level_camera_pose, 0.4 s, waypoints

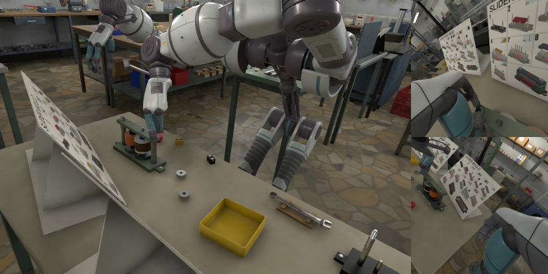R -396 311 1143, 0 100 -1, -37 -1 -93, 51, tips 21 22 153, 30 93 155, 6 94 154. L -128 401 749, 1 100 0, -16 0 99, 4, tips 24 -41 132, 26 -75 136, 9 -55 78. Base. Camera 514, 3 47 88, 100 -7 0
R401578536500600499463499407051t500500500i500500500m500500500 L468600437501600500484500599004t500500500i500500500m500500500 B500500500

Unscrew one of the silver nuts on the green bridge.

R401578536500600500463500407051 L468600436500600500567500575004i500499499m500500504
